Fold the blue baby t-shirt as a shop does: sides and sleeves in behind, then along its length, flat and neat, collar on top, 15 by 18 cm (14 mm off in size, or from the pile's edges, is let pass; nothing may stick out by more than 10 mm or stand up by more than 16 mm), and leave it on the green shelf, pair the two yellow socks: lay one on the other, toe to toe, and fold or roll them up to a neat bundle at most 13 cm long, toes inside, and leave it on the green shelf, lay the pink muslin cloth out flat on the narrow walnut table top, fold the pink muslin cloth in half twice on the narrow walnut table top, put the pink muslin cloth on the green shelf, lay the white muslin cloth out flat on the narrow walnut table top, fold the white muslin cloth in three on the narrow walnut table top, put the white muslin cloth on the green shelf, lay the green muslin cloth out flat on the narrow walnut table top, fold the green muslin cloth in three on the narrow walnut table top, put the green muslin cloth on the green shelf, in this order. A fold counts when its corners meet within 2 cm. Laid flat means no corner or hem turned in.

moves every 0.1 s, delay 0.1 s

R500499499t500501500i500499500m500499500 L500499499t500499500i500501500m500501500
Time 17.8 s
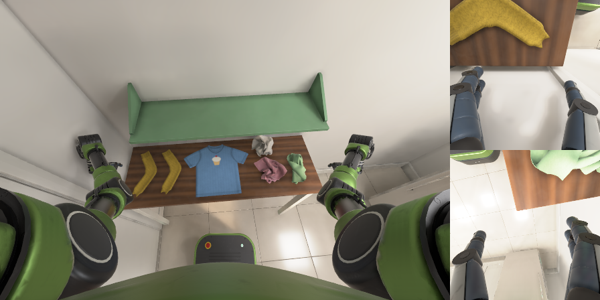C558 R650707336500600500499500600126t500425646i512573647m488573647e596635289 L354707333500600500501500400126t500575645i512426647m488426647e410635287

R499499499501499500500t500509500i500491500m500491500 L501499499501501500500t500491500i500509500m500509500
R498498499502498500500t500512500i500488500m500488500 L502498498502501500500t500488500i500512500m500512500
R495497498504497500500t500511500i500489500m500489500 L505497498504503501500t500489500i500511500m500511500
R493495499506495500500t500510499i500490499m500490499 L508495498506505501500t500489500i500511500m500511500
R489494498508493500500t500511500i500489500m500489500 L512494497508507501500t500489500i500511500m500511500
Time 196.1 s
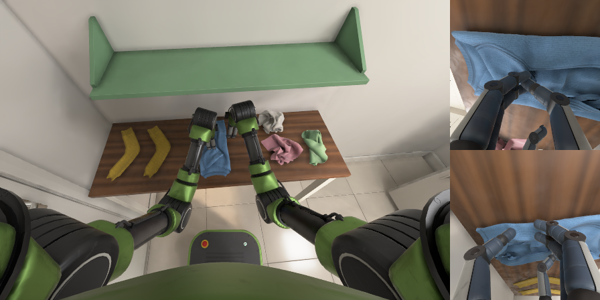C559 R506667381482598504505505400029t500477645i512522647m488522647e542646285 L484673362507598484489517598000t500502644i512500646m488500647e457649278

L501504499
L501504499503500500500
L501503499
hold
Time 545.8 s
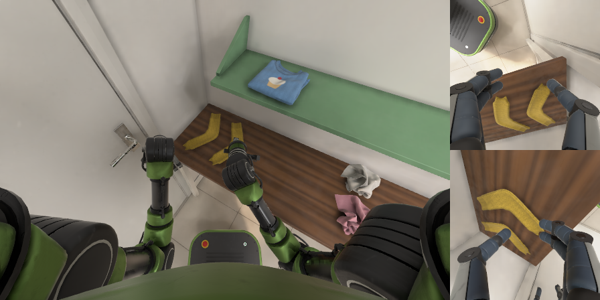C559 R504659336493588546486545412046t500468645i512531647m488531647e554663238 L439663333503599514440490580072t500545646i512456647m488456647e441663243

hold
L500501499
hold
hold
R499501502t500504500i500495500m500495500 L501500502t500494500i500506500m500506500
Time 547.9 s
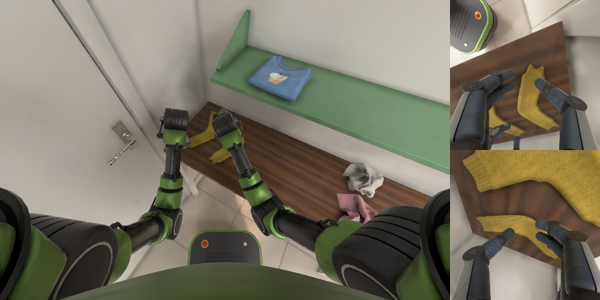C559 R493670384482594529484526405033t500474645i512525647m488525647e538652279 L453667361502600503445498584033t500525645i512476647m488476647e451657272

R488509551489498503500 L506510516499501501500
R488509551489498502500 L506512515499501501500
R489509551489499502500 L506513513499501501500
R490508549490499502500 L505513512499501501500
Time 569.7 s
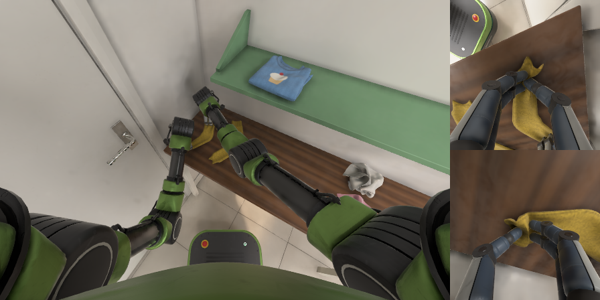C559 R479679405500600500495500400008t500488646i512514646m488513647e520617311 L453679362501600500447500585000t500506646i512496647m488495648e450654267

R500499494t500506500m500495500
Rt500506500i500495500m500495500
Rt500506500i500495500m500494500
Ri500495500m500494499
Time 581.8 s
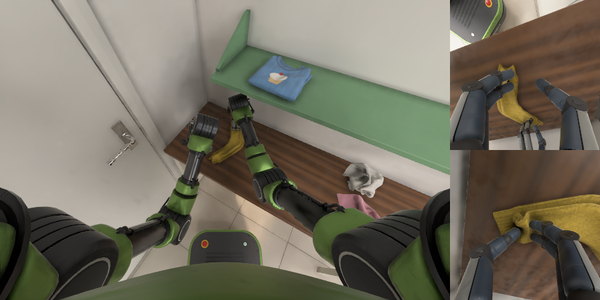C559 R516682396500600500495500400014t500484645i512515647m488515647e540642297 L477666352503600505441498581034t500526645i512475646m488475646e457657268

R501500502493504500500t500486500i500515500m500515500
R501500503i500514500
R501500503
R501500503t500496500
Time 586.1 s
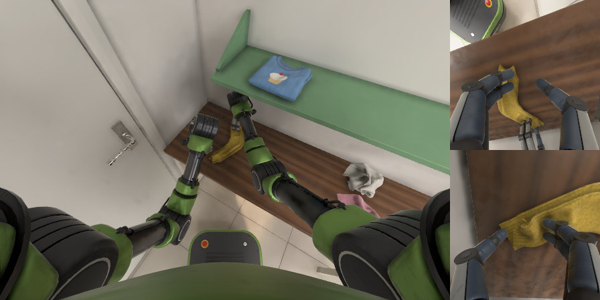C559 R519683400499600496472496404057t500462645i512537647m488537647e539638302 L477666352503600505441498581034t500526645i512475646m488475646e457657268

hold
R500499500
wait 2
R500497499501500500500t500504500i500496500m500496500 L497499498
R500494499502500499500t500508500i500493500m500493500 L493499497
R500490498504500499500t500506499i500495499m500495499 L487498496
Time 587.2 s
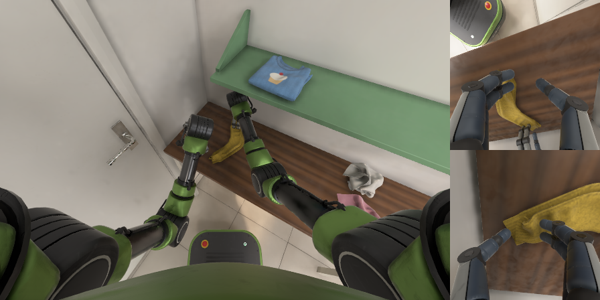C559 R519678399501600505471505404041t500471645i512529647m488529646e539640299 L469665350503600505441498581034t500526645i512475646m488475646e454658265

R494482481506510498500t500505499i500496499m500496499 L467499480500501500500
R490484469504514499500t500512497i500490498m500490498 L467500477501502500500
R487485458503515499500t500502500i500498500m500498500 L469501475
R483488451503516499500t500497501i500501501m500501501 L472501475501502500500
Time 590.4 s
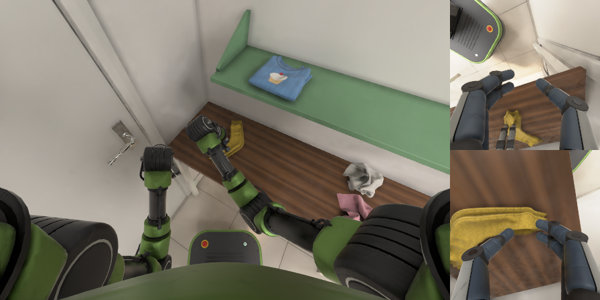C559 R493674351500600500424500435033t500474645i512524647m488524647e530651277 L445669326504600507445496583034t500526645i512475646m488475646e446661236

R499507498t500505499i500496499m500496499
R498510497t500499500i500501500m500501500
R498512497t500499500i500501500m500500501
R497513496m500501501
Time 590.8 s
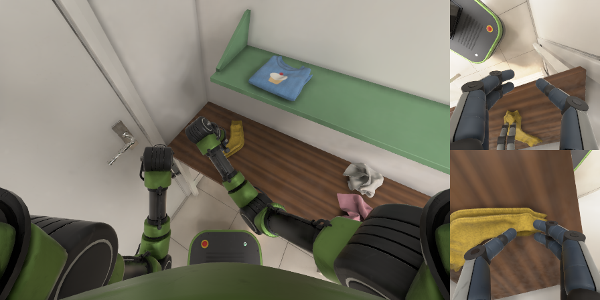C559 R493677350500600500424500435027t500477645i512522646m488522646e530651276 L445669326504600507445496583034t500526645i512475646m488475646e446661236

R497513496
R497512497
R498511497
R499508498
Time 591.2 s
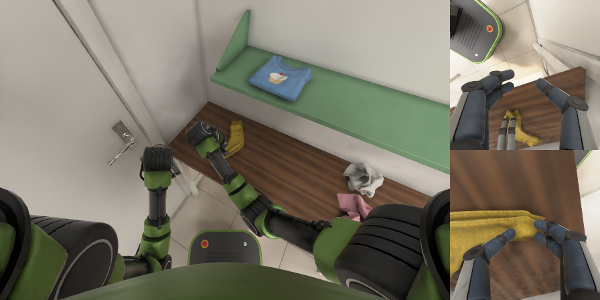C559 R492681349500600500424500435029t500476645i512523646m488523647e531652275 L445669326504600507445496583034t500526645i512475646m488475646e446661236

R500506498
hold
hold
Rt500500501
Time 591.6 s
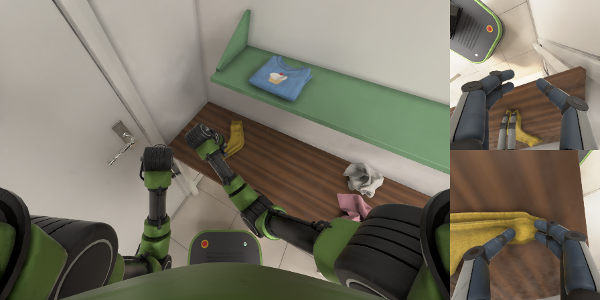C559 R491683349500600500424500435029t500476646i512523646m488522647e531652274 L445669326504600507445496583034t500526645i512475646m488475646e446661236

Rt500501501
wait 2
R501500500t500505500i500497500m500495500
R502500501t500506500i500496501m500494500
R503500501
R504501502t500506500i500495500m500494500
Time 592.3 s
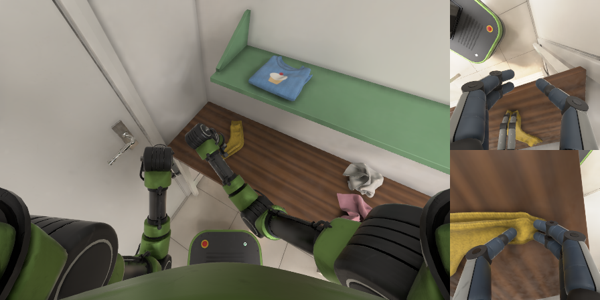C559 R492683349500600500424500435022t500480646i512520647m488519647e531652274 L445669326504600507445496583034t500526645i512475646m488475646e446661236

R504501502t500506500i500494500m500494500
R504501502t500506500i500494500m500494500
R504500502t500506500i500494500m500494500
R504501502t500506500i500494500m500494500
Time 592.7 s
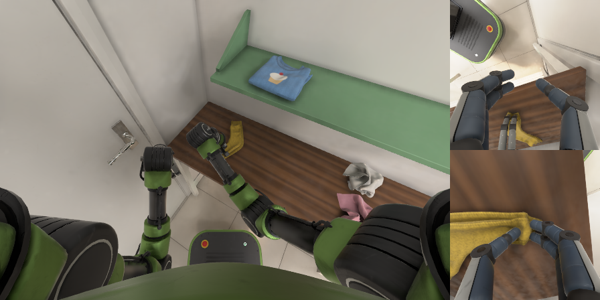C559 R493683350500600500424500435011t500486646i512515647m488513647e531652275 L445669326504600507445496583034t500526645i512475646m488475646e446661236

R504501502t500506499i500494499m500493499
R504501501t500506499i500494499m500493499
R503501501t500506500i500494500m500492499
Rt500501500i500494500
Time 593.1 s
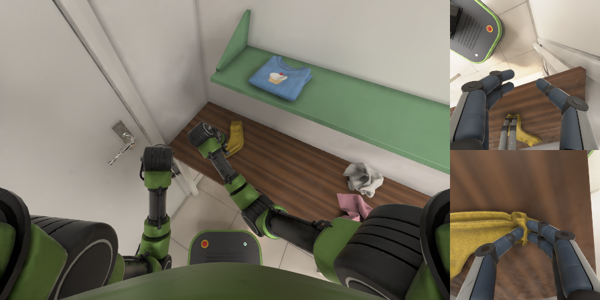C559 R494683351500600500424500435001t500491646i512509647m488509648e532652275 L445669326504600507445496583034t500526645i512475646m488475646e446661236

Ri500494500m500497499
Ri500492499
Rt500507497i500494497m500492497
Rt500516493i500489494m500486494
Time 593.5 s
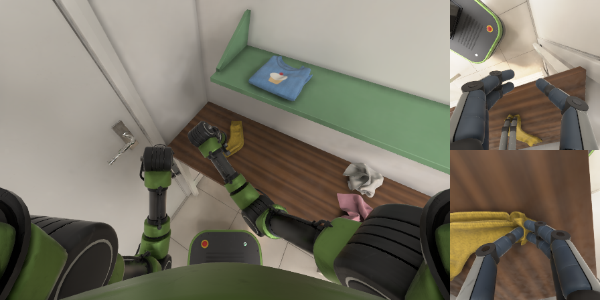C559 R494683351500600500424500435000t500490646i512506648m488508648e532652275 L445669327504600507445496583034t500526645i512475646m488475646e446661236

Rt500524487i500483490m500479490
Rt500525486i500482490m500478489
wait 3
R501499499
R501497499500500501500
R502494500499499501500
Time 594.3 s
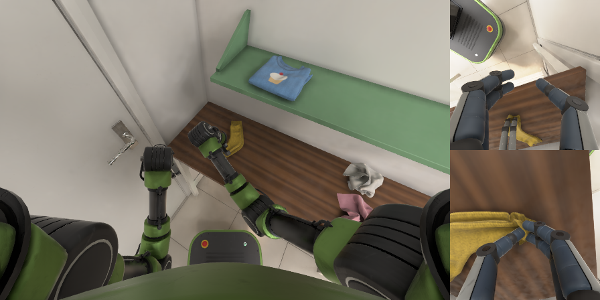C559 R494683351500600500424500435000t500492645i512505646m488506647e532652275 L445669327504600507445496583034t500526645i512475646m488475646e446661236

R503491501498499502500
R504487502498498503500
R506485503497497504500
R507484505496496505500
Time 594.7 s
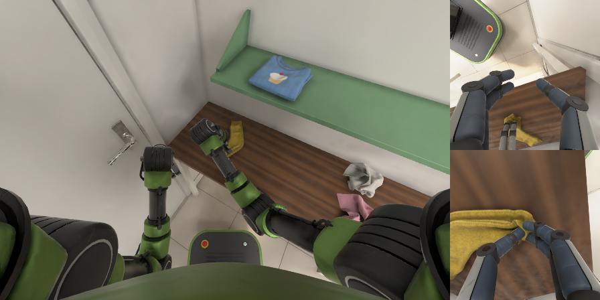C559 R495679352497600497426496433000t500492645i512505646m488506647e532652276 L445669326504600507445496583034t500526645i512475646m488475646e446661236

R508484506495495505500
R509486507495495506500
R509489506495495505500
R508492505496496504500
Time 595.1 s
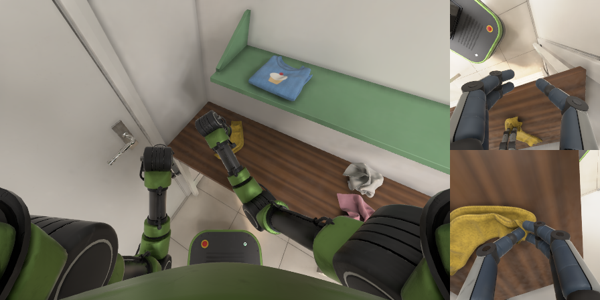C559 R497675354492599492429488430000t500492645i512505646m488506647e533651279 L445669326504600507445496583034t500526645i512475646m488475646e446661236

R506495504497497503500
hold
hold
hold
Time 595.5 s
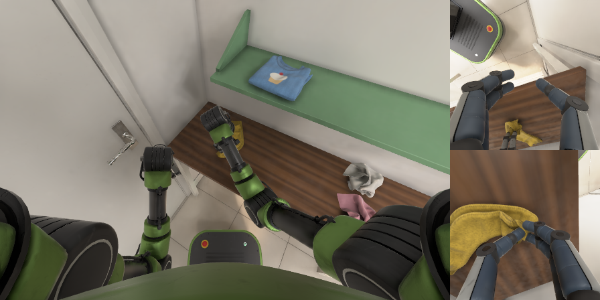C559 R498674355489599489431485429000t500492645i512505646m488506647e534650281 L445669326504600507445496583034t500526645i512475646m488475646e446661236

hold
R501498500500499501500
R502498501499499501500
R504498502498498502500
R505498503497497503500
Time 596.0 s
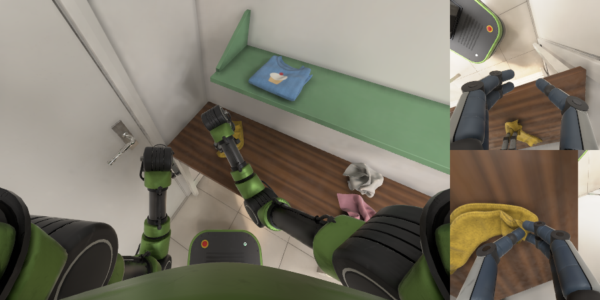C559 R499674356488599487433483428000t500492645i512505646m488506647e534650281 L445669326504600507445496583034t500526645i512475646m488475646e446661236

R507498505495495504500
R508498507494494505500
R510498508493494506500
R511499510492493507500
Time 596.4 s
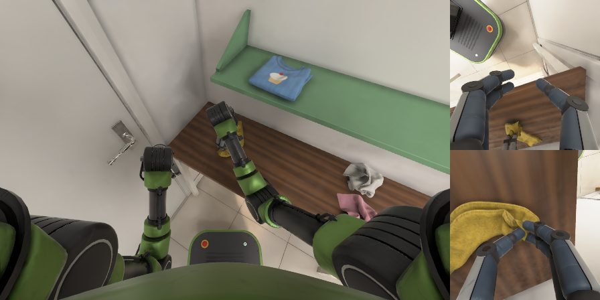C559 R501673358484597480438474426000t500492645i512505646m488506647e535649284 L445669326504600507445496583034t500526645i512475646m488475646e446661236

R511500510492493507500
R511500511491493507500
R512501511491493507500
R511501512491493507500
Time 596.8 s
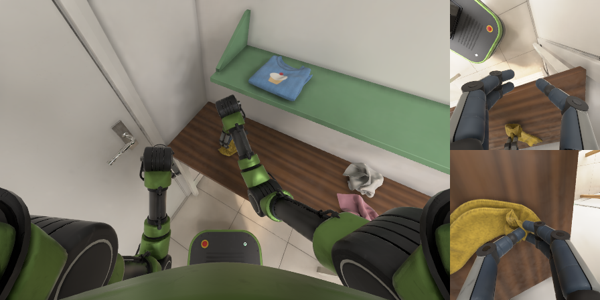C559 R504674361479593470445464424000t500492645i512505646m488506647e537647290 L445669326504600507445496583034t500526645i512475646m488475646e446661236

R511502512491493507500
R512502512490494507500
R512502513490494507500
R512503513490494507500
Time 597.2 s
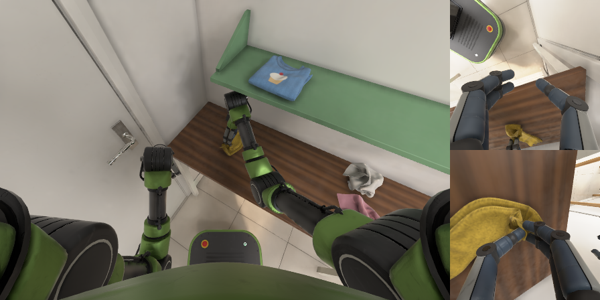C559 R507674365475588459454452425000t500493645i512505646m488506647e539643296 L445669326504600507445496583034t500526645i512475646m488475646e446661235

R510504513491495506500
R508504511492496505500
R507504509494497504500
R506504507495498503500
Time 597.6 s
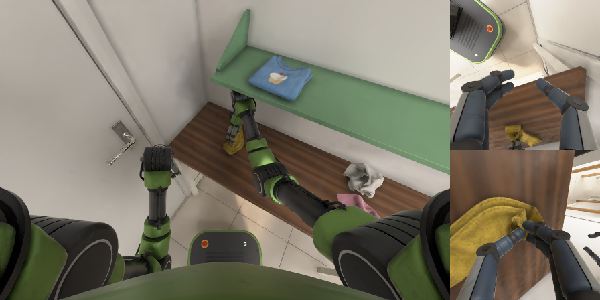C559 R510676368472581449461442428000t500493645i512505646m488506647e541638302 L445669326504600507445496583034t500526645i512475646m488475646e446661235

R504503505496499502500
R503502504
hold
R501500501
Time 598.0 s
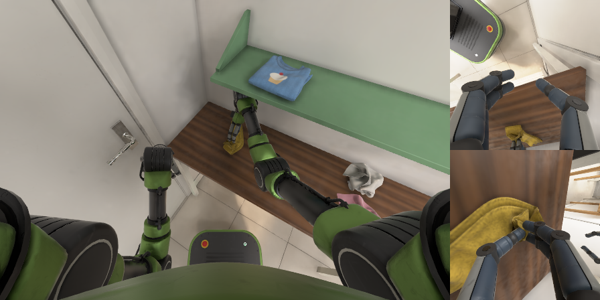C559 R511677370471579446463439430000t500493645i512505646m488506647e541636305 L445669326504600507445496583034t500526645i512475646m488475646e446661235

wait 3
R502500500501500500500
R503500502502500499500
R505500503503501498500
R505500504505501498500
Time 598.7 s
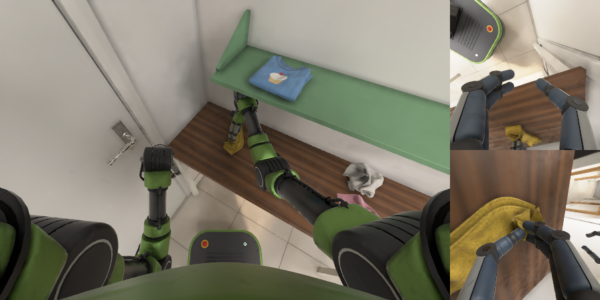C559 R512677371472580447462440430000t500493645i512505646m488506647e541636305 L445669326504600507445496583034t500526645i512475646m488475646e446661235

R506500504506501497500
R506500504508501496500
R505501504510501495500
R504502503511501494500
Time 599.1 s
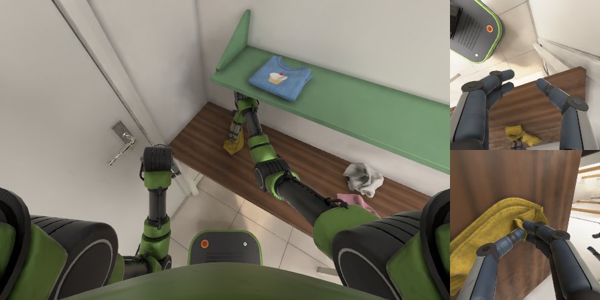C559 R514677373475585454459447425000t500493645i512505646m488506647e542638303 L445669326504600507445496583034t500526645i512475646m488475646e446661235

R503502502512501493500
R502502502513501493500
R502503501513502492500
R501503500513502492500
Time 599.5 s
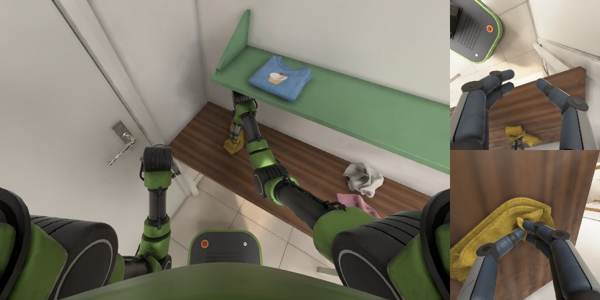C559 R515678374480591465455459420000t500493645i512505646m488506647e541642298 L445669326504600507445496583034t500526645i512475646m488475646e446661235

R501503499513501492500
R501503499513501493500
R500503499511501494500
R500502499510501495500
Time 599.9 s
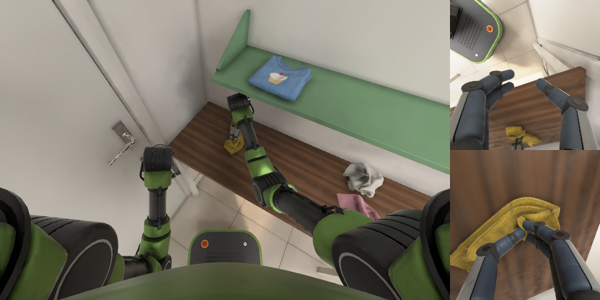C559 R515680374487597478451475417000t500493645i512505646m488506647e540646292 L445669326504600507445496583034t500526645i512475646m488475646e446661235

R500502499508501495500
R500501499506500496500
R500501499504500497500
hold
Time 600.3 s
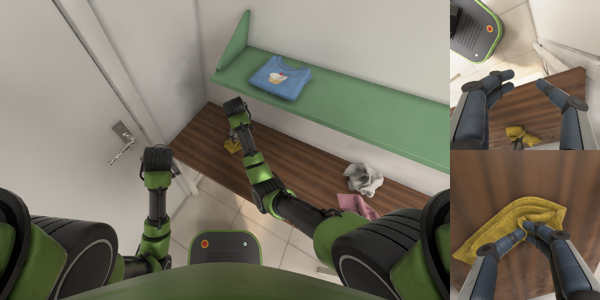C559 R515680374492599487449484415000t500493645i512505646m488506647e539647289 L445669326504600507445496583034t500526645i512475646m488475646e446661236

hold
R501500499501500500500
hold
hold
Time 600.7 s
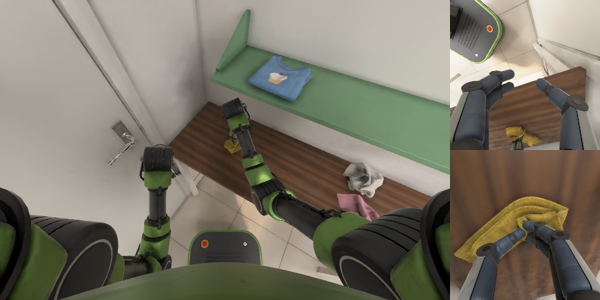C559 R515681375493599488449486415000t500493645i512505646m488506647e539648289 L445669326504600507445496583034t500526645i512475646m488475646e446661236

hold
R501500500502500499500t500522488m500481490
R501500501503500498500t500512493i500493495m500490494
R501500502506500497500t500495499i500509499m500507498
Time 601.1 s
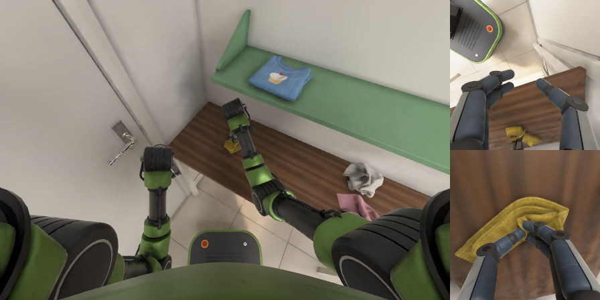C559 R515681375494599490449488415000t500492645i512505646m488506647e539648288 L445669326504600507445496583034t500526645i512475646m488475646e446661236

R501500502507500496500t500484500i500518500m500517499
R502499502508500495500t500481501i500520501m500518500
R502498502508500495500t500484501m500516500
R502498502508500495500t500493501i500507501m500507501
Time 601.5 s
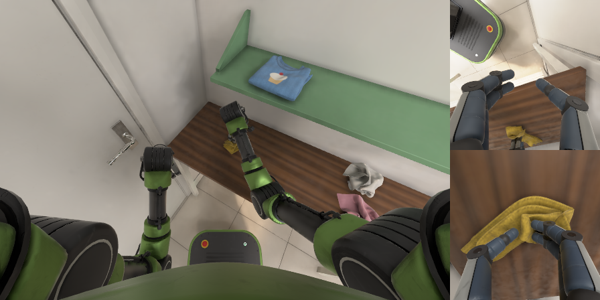C559 R516681376499600498449498414032t500475645i512524647m488524646e539649286 L445669326504600507445496583034t500526645i512475646m488475646e446661236

R502498502508500495500t500499500i500501500m500502500
R502498502508500495500
R502498502508500495500t500504499i500496499m500497499
R502498502508500496500t500501500i500499500m500499500
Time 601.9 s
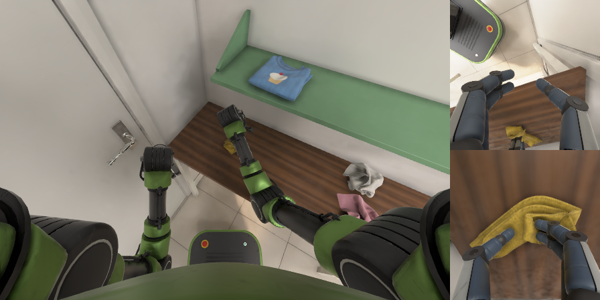C559 R516680377505600507449508414030t500476645i512523646m488524646e539651283 L445669326504600507445496583034t500526645i512475646m488475646e446661236

R502498501507500496500
hold
R501499500i500501500
hold
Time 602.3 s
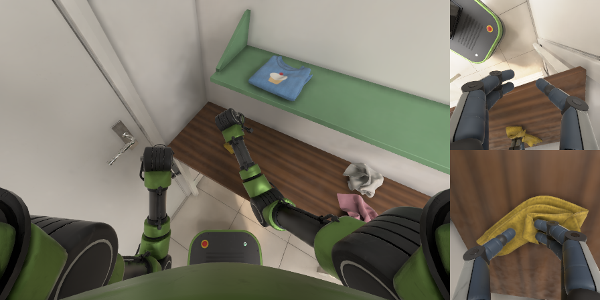C559 R517680378507599512449514415031t500476645i512523647m488524646e539652281 L445669326504600507445496583034t500526645i512475646m488475646e446661236

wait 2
R501497500t500495500i500504500m500504500
R501496500499500501500
R502493501498500501500t500496500
R502491502497499502500
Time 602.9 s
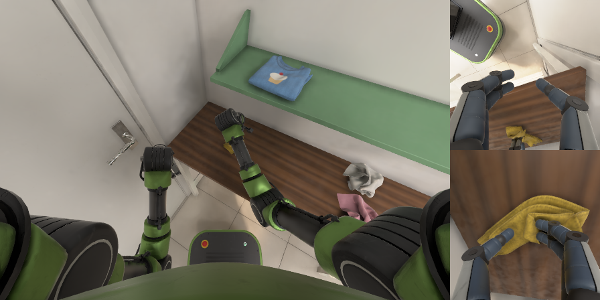C559 R517679378507599512449513415038t500472645i512527647m488527646e539651282 L445669326504600507445496583034t500526645i512475646m488475646e446661236

R502490504496499502500
R503489505496498503500
R503489508496496502500
R504489511497494502500
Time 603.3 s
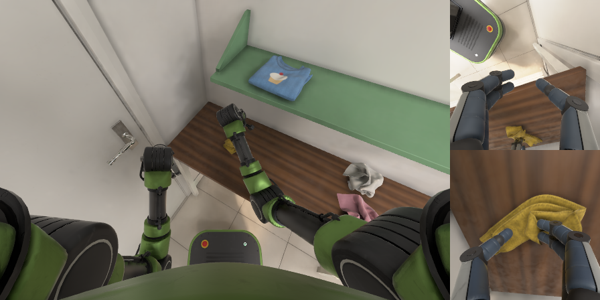C559 R518676380504600507451508413039t500471645i512528647m488528646e539649285 L445669326504600507445496583034t500526645i512475646m488475646e446661236

R504491514498493501500
R504493517499493501500
R503495519499492501500
R503496519500492500500
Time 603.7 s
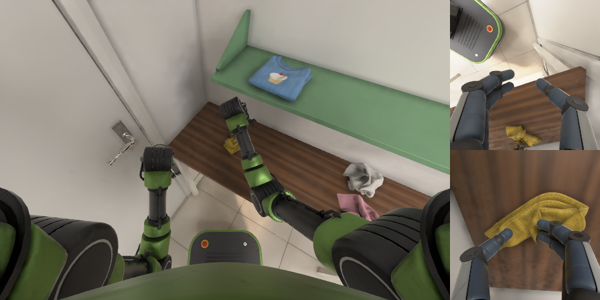C559 R519674384503600505456506410039t500471645i512528647m488528646e539647290 L445669326504600507445496583034t500526645i512475646m488475646e446661235

R502497519500491500500
R502498518500491500500
R501499518500490500500
R501499517500490501500
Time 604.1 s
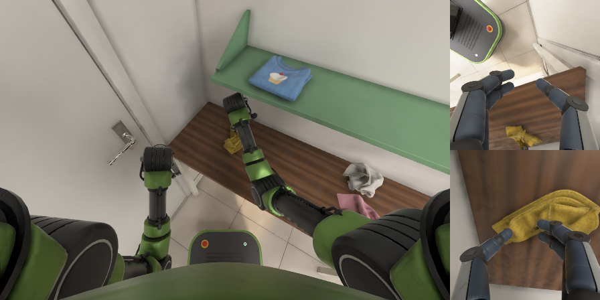C559 R519673390502600505465505406039t500471645i512528647m488528646e539644294 L445669326504600507445496583034t500526645i512475646m488475646e446661235

R500500516501490501500
R500501515501491501500
R500501513501492500500
R500501511500494500500
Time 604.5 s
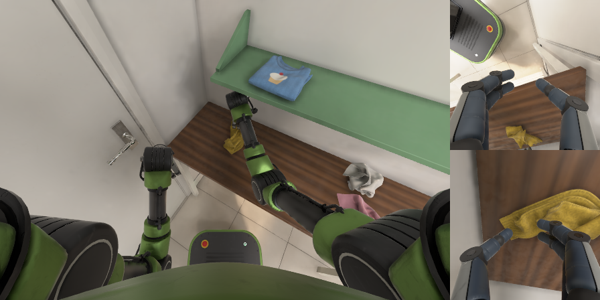C559 R519674396501600505476505403039t500471645i512528647m488528646e539642297 L445669326504600507445496583034t500526645i512475646m488475646e446661235

R499501508500496500500
R499500506500497500500
hold
hold
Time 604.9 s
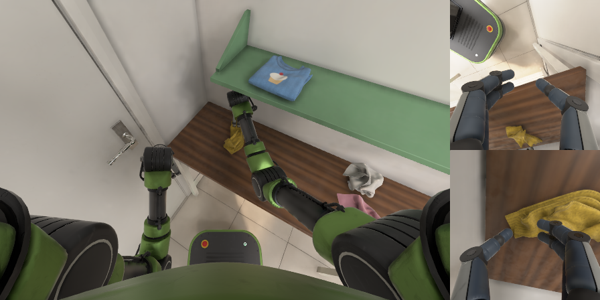C559 R519674399501600505480505402039t500471645i512528647m488528646e539641299 L445669326504600507445496583034t500526645i512475646m488475646e446661235

hold
R500499497501501500500
R499498495502502500500
R498496492504504499500
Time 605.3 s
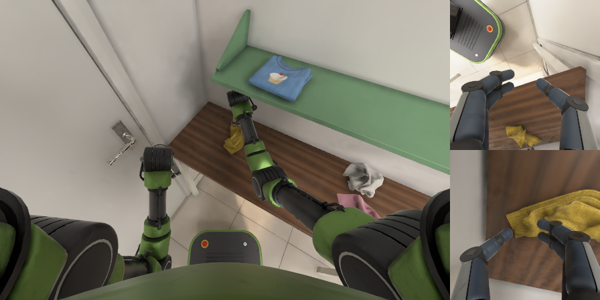C559 R518674398501600506480506402039t500471645i512528647m488528646e539641298 L445669326504600507445496583034t500526645i512475646m488475646e446661235

R496493489505506498500
R494491485506509497500
R492490482508511497500
R490490478509513497500
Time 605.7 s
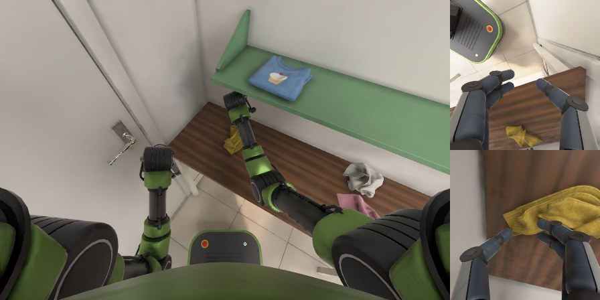C559 R517672395504599512472512405039t500471645i512528647m488528646e538644294 L445669326504600507445496583034t500526645i512475646m488475646e446661235

R488489475511515496500
R487489473511516496500
R485490473511516495500
R484491473510517496500
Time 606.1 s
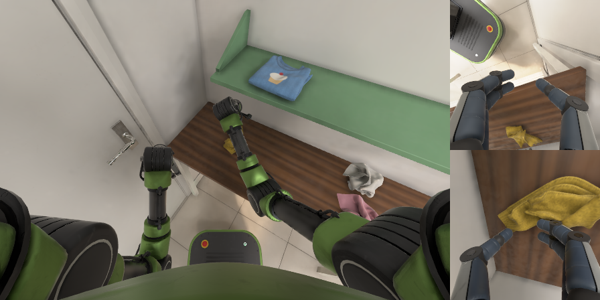C559 R513669387511597522458525413039t500471645i512528647m488528646e535648286 L445669326504600507445496583034t500526645i512475646m488475646e446661235

R483492473508518496500
R482492472506519496500
R481493471505519496500
R480493471504519496500
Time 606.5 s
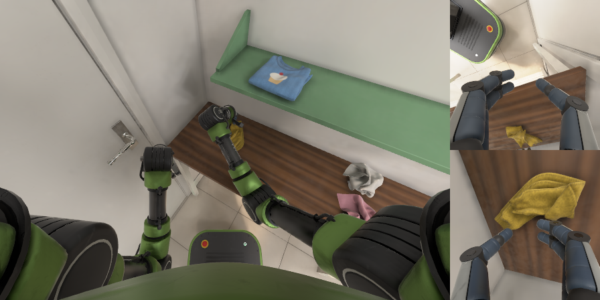C559 R507666379520594527443534425039t500471645i512528647m488528646e531649283 L445669326504600507445496583034t500526645i512475646m488475646e446661236

R480495471504519497500
R481496472503519497500
R483499474502517497500
R485503478502514497500
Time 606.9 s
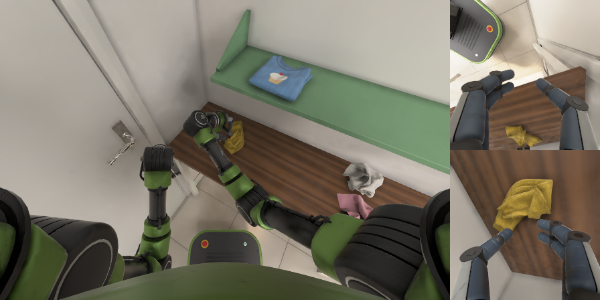C559 R502665370529592526430539440039t500471645i512528647m488528646e525647282 L445669326504600507445496583034t500526645i512475646m488475646e446661236

R486506483501511498500
R490508487501508499500
R492507491500506499500
R496504494
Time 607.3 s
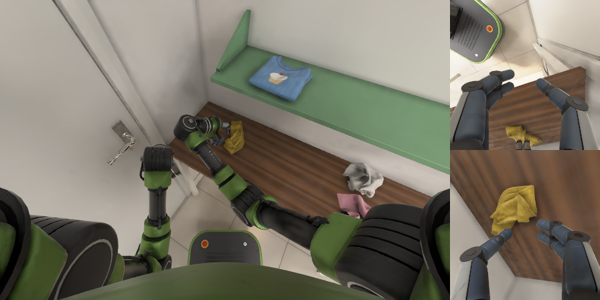C559 R497664365534591523425541448039t500471645i512528647m488528646e521642281 L444665326504600507445496583034t500526645i512475646m488475646e445657236

R498502497500502500500
R500500498
hold
hold
R502500500499500501500t500502500i500498500m500498500
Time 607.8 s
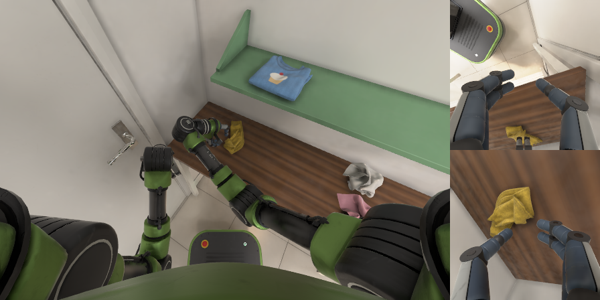C559 R496664365534591523424541449039t500471645i512528647m488528646e521642282 L444665326504600507445496583034t500526645i512475646m488475646e445657236

R504501500499501502500t500506499i500496499m500496499
R507503501498503504500t500502500i500499500m500499500
R510504502497504505500t500499500
R512507503496506507500t500498501
